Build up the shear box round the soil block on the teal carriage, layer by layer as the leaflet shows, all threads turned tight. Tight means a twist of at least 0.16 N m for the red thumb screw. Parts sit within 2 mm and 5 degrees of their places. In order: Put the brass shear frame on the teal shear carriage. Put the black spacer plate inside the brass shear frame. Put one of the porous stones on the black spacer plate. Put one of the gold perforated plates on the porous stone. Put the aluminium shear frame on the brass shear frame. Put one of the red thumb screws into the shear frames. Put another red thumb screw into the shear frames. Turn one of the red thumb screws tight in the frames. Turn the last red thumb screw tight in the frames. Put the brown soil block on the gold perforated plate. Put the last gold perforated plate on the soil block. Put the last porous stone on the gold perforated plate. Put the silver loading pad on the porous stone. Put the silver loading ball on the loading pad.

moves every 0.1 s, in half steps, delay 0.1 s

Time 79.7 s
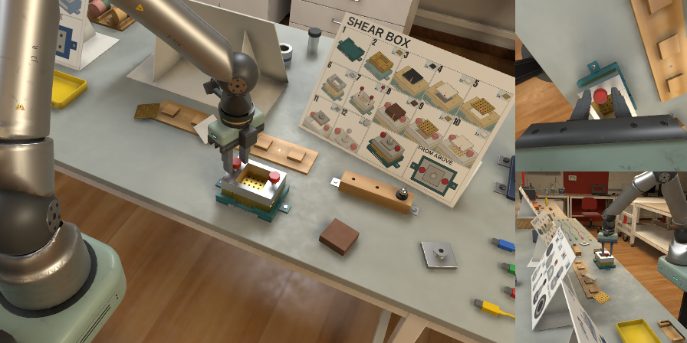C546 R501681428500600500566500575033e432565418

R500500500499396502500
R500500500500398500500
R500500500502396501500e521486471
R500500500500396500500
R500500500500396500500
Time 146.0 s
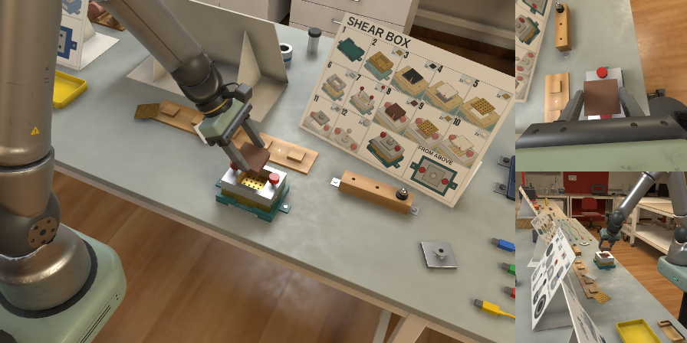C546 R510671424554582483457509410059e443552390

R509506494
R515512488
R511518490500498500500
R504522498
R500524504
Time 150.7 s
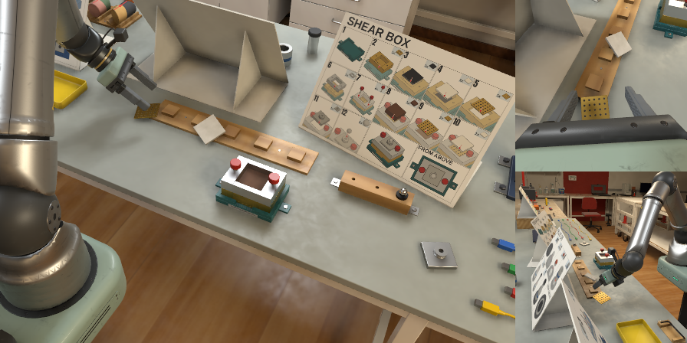C546 R444686489570571495499494400080e422578431

R483526513500496500500
R492512505
hold
hold
R509514501
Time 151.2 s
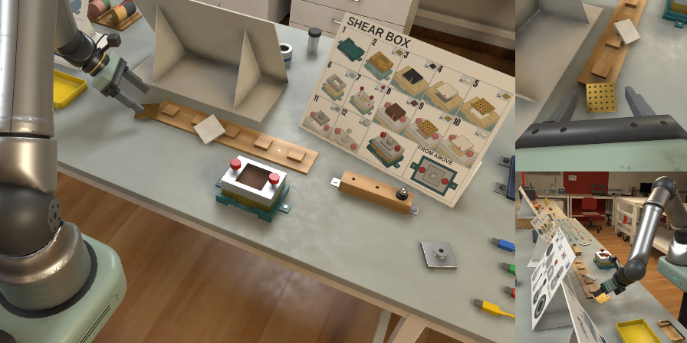C546 R441690492570571496501494400080e419583436

R513530501502500501500
R512534500
R506526499
R501514498
R500504500
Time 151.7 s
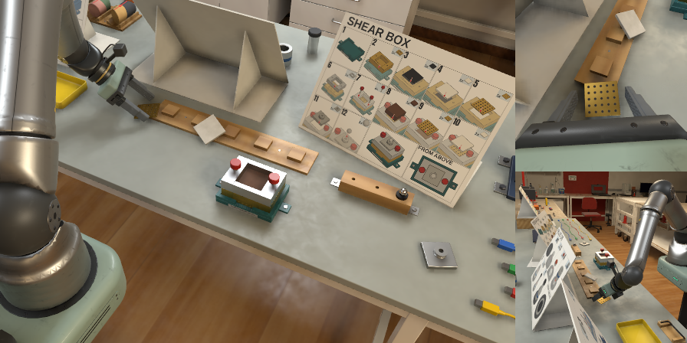C546 R443697492570571497501495400080e419586438

hold
hold
R500500500500500500460
R500500500500500500460
R500500500500500500460
R500500500500500500490
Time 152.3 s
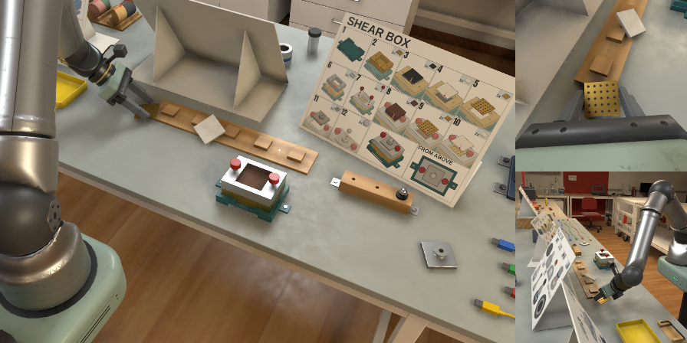C546 R443697492570571497501495400059e419586438

R500500500500500500490
R500500500500500500490
R501488498
R501466498
R517448487501504503500
R543440466500508507500
R565444449501512510500
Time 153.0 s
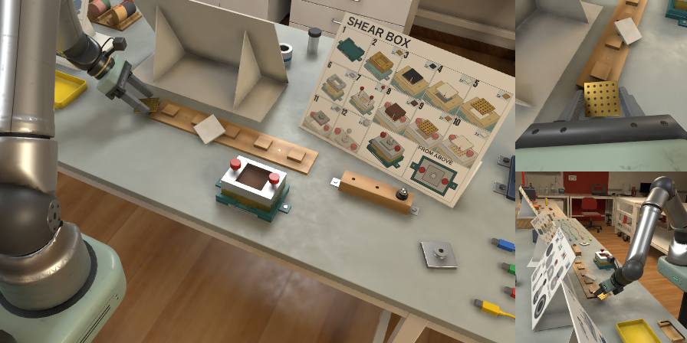C546 R446689490569572496499495400059e423578432

R574454438501514510500
R577462433503514511500
R579468431503514511500
R580472430504514509500
R576474427505514510500
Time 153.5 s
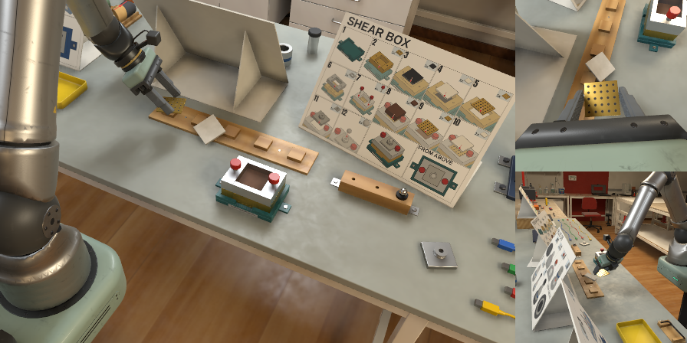C546 R465678474561579490488496401059e433566418

R576476425505514510500
R577480423506516509500
R575484422507516507500
R573484421508514505500
R573486418508514505500
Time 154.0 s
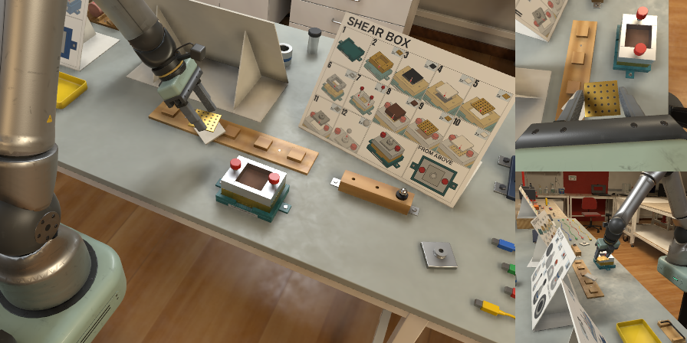C546 R486672453552585487474501403059e440556401

R571490417510516506500
R567496419511516505500
R563504422510514504500
R549512436508512503500
R532518461504508500500
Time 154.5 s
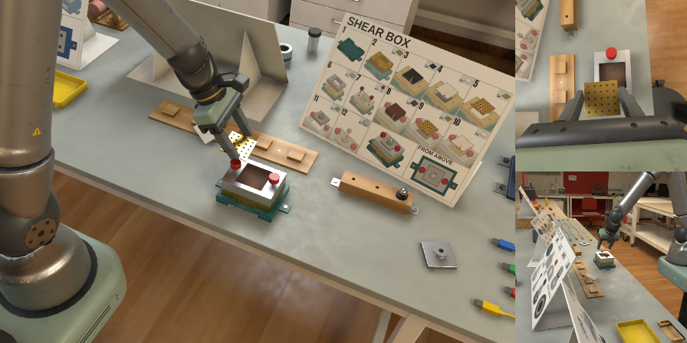C546 R506671430546588488461508409059e444552388

R516518479502504501500
hold
hold
R500500500
hold
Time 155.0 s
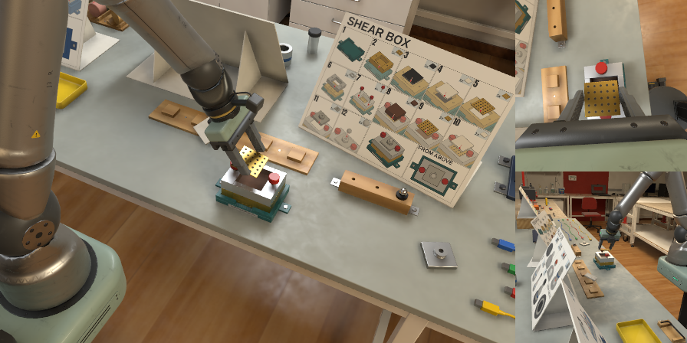C546 R510674424544589489457510410059e446552388

R507502497
R514508492
R515516491
R509522494502498501500
R500524500
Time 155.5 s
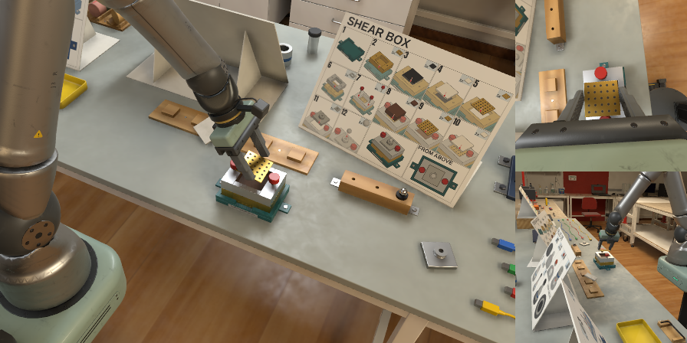C546 R513677423544589490457511410059e449553390

R498522503500500500500
R498516503
R500510500
R501506498
R500502496
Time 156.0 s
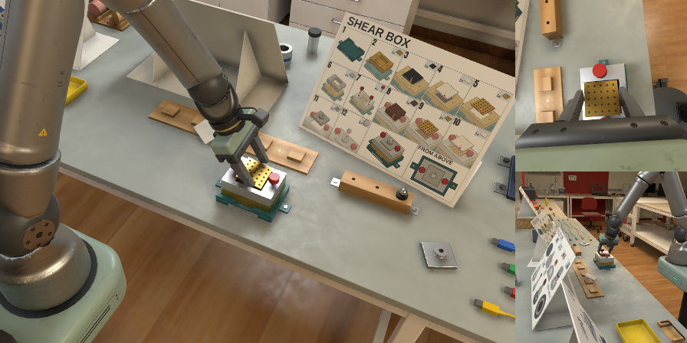C546 R513682423544589490457511410059e450555393

R500500493495500497500
R500500496488500493500
R500504500484500492500
R502506501483500497500
R500504500487500501500
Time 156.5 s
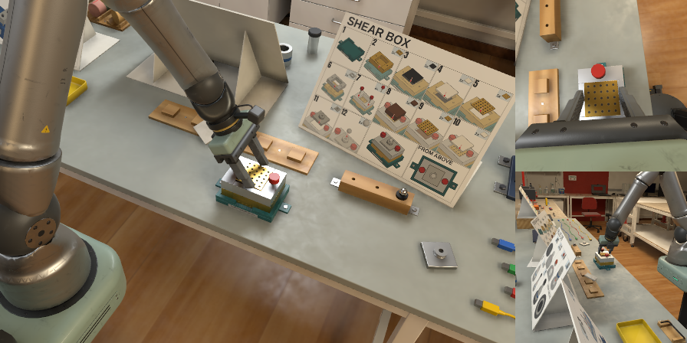C546 R513682422548586481458504410059e450556396

R502502501
hold
hold
R500500500500500500521
hold
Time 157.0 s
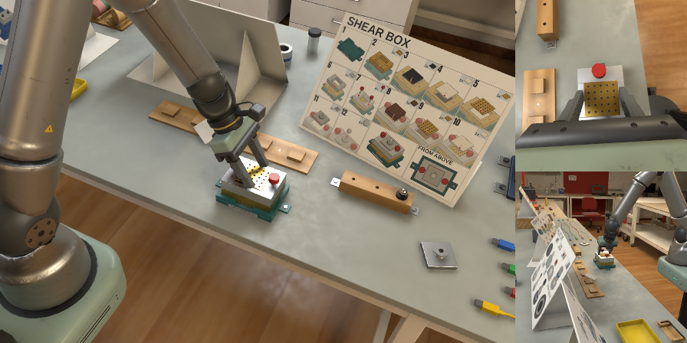C546 R513683423547586478457500410064e451558398

hold
hold
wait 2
R499488502
R500468500
R498452511501492491500
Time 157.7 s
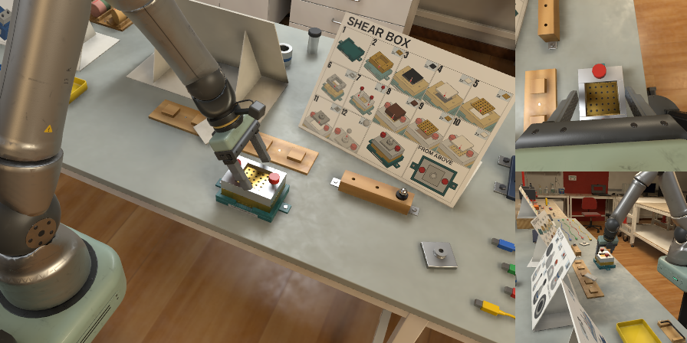C546 R513681423547586478457500410080e450557397

R490442531501480479500
R479450548501470472500
R476470558504464467500e466490498
R469488568507458469500
R460500574509454475500
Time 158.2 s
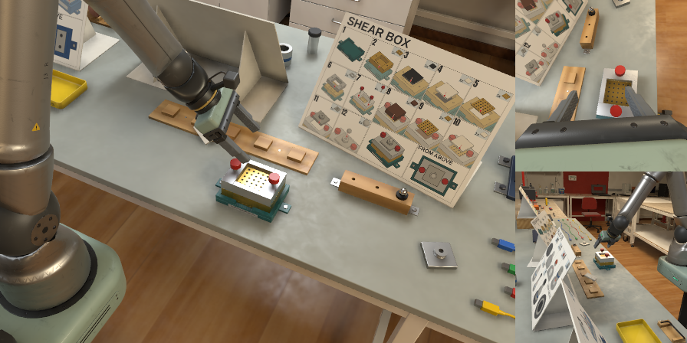C546 R508669434568573495483509402080e441553393

R453510579508450479500
R446518582509446486500
R440528580507446497500
R437536578504446505500
R437546574503450511500
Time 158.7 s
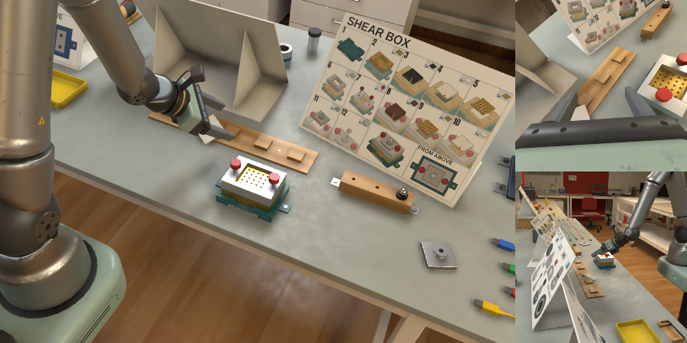C546 R493674456569563535533517407080e438555399

R443554564500456514500
R460552548499468513500
R484542530500482507500
R498528515
R501512506501498503500
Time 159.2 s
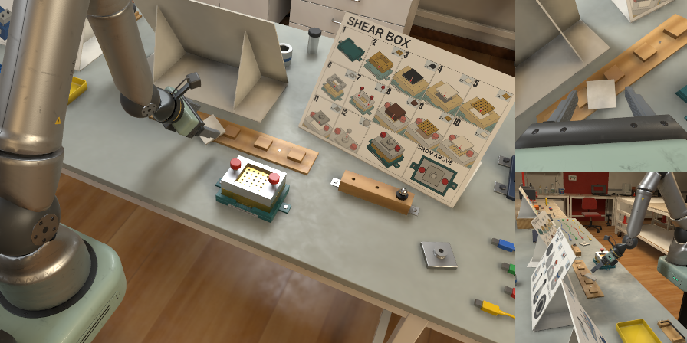C546 R482687469549569553557521420080e446561407

hold
R501500498500500500500
R500500500
hold
R504508505497500501500
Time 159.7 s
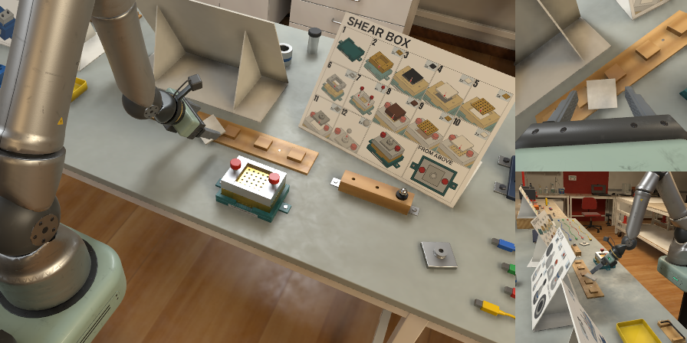C546 R482687470549569554557521421080e447562408

R512522515494502501500
R514530518496502502500
R509530515
R505520508
R501510503
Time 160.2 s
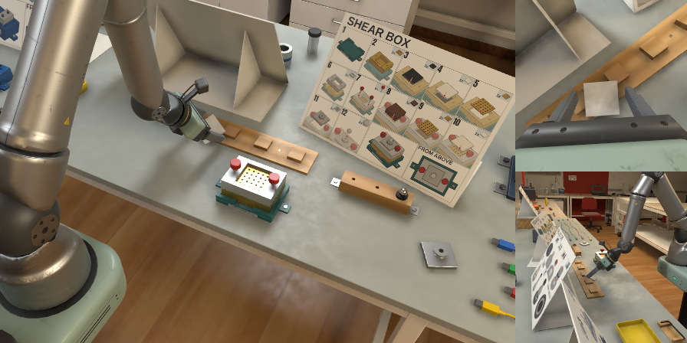C546 R485694473548571551556520420080e451567414

hold
hold
R500500500500500500460
R500500500500500500460
R500500500500500500460
R501500498500500500490
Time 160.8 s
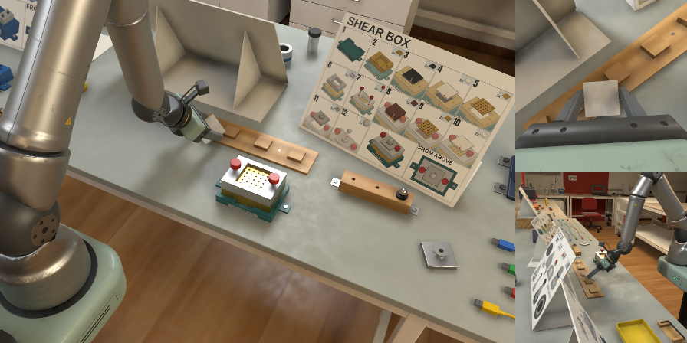C546 R485694473548571552556520420059e451567414

R501498498500500500490
R500498500500500500490
R500496500
R500478496498502499500
R505454484498506499500
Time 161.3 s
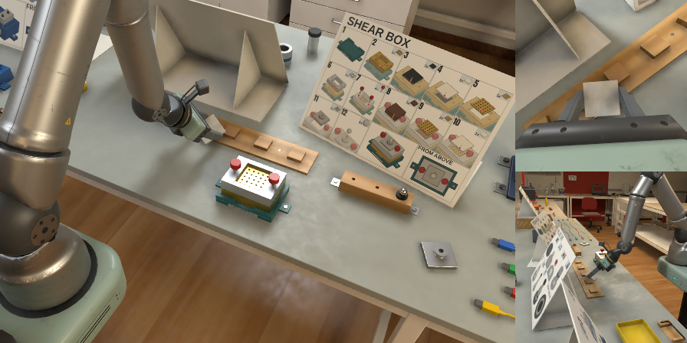C546 R485693473548571551556520420059e449566413

R526440462496522495500
R552436440493542493500
R561442425490552496500
R562450412489558503500
R557462406488558511500
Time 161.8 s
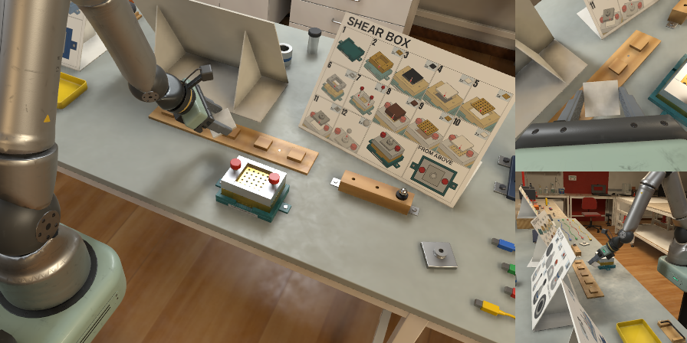C546 R495679461562571533533514407059e439557404

R547472407490556520500
R539480408495552527500
R533488410498550534500
R527494420504544538500
R522502436512536538500
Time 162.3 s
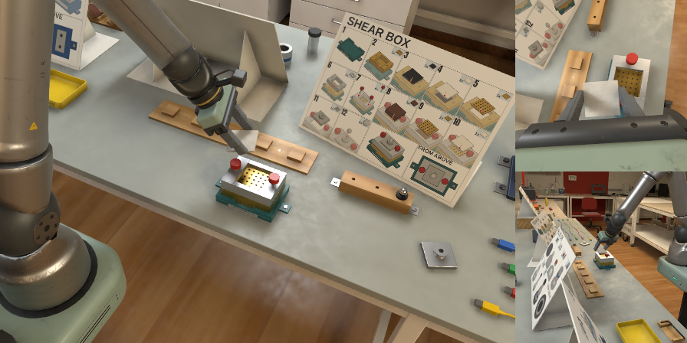C546 R507671435553585496480508402059e440552392

R514510455512526529500
R509518475509516520500
R505514489
R500506496501502503500
hold
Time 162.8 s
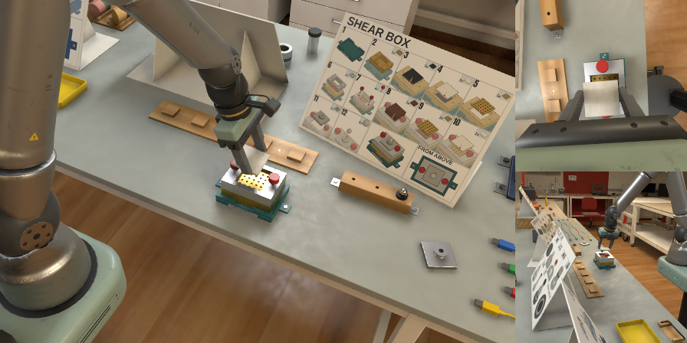C546 R511674425530595495458508410059e448552386

R500500500
R503500499
R509506494
R515512488
R511518490
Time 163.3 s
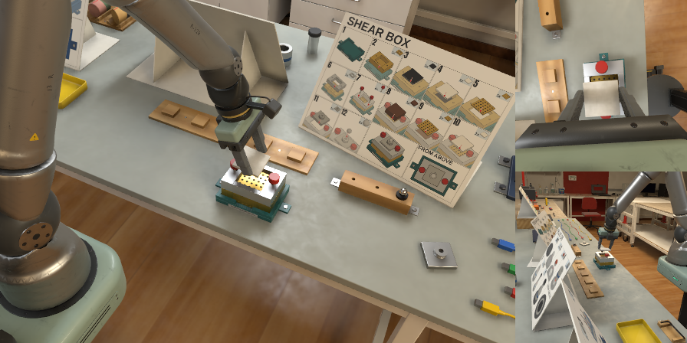C546 R512675424530595494457508410059e449552386

R502524497
R501526503
R501524503
R501516503
R499508502
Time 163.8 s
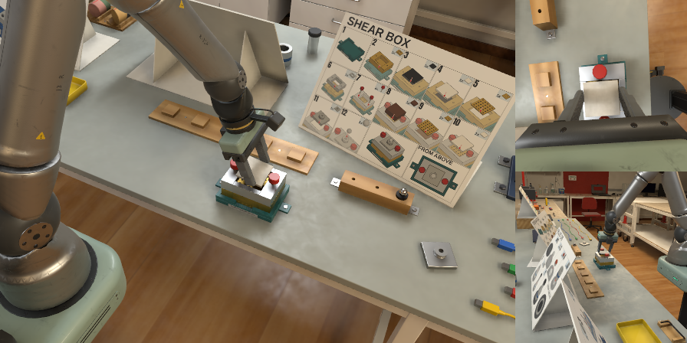C546 R513681423530595494457508410059e452555390

R500504496
R501502491
R501502494495500497500
R501502498490500494500
R501502498485500490500
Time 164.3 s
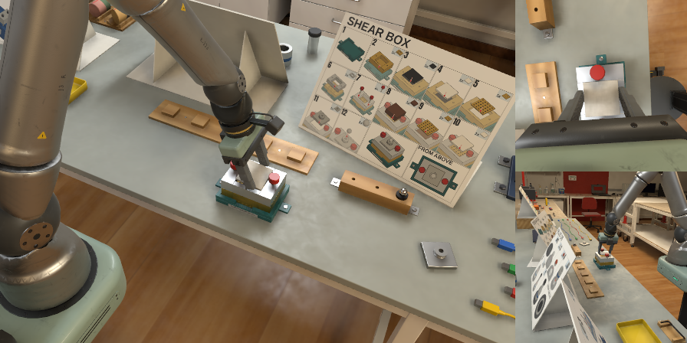C546 R513682422531595493457507410059e452555391

R500502500484500492500
R500502500489500495500
R501502503
hold
R499500502500500500500
